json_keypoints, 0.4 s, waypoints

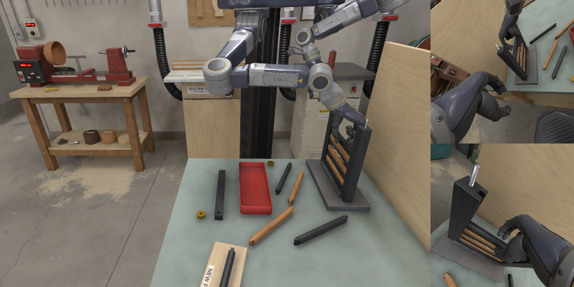R 486 -115 184, 0 0 -100, 54 84 0, 24, tips 15 27 124, 24 66 125, 7 66 125, -10 40 66, -21 39 60. L 253 3 248, -1 0 -100, -100 0 1, 33, tips 15 -23 124, 23 -71 125, 6 -70 125, -10 -41 66, -22 -39 59. Base. Camera 944 -838 578, -78 42 -47, 48 87 -3
{"right": {"points": [486.5, -114.8, 303.5, 474.4, -133.2, 183.5, 498.3, -96.2, 183.6], "thumb": [15.0, 27.2, 124.5], "index": [24.0, 66.3, 125.2], "middle": [6.6, 66.2, 125.2], "ring": [-9.7, 40.3, 66.2], "little": [-21.0, 39.1, 59.6]}, "left": {"points": [254.2, 2.7, 367.9, 226.9, 2.7, 248.1, 280.0, 2.9, 247.8], "thumb": [14.9, -22.5, 124.1], "index": [23.4, -70.8, 125.4], "middle": [6.3, -70.5, 125.3], "ring": [-9.6, -40.5, 66.1], "little": [-21.8, -39.5, 59.1]}, "base": [0.0, 0.0, 0.000]}

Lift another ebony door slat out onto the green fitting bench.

{"right": {"points": [487.0, -115.1, 301.1, 478.8, -127.8, 181.1, 495.2, -102.4, 181.1], "thumb": [15.0, 32.8, 124.5], "index": [24.0, 58.2, 125.3], "middle": [6.6, 57.8, 125.3], "ring": [-9.7, 40.4, 65.7], "little": [-20.7, 39.1, 59.8]}, "left": {"points": [253.9, 2.6, 368.0, 226.4, 2.6, 248.2, 280.0, 2.8, 247.9], "thumb": [15.0, -22.6, 124.1], "index": [23.3, -70.7, 125.4], "middle": [6.3, -70.4, 125.3], "ring": [-9.7, -40.6, 65.5], "little": [-21.6, -39.5, 59.1]}}
